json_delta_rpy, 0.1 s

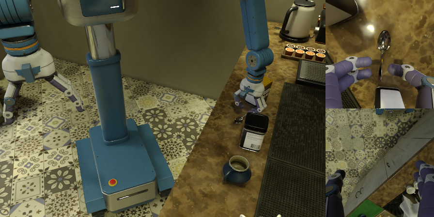R 660 -225 1164, 0 0 -100, 0 100 0, 126, tips 0 -75 146, 12 74 147, -12 74 147. L 504 465 847, 0 0 -100, -90 -43 0, 26, tips 0 22 130, 12 -21 131, -12 -21 131. Camera 1187 -137 1547, -73 26 -63, 34 94 0

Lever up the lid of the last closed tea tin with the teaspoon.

{"left": {"position": {"x": -0.8, "y": -0.1, "z": -2.9}, "rotation": {"roll": -0.7, "pitch": -0.7, "yaw": -0.3}, "grip": 0.21}}
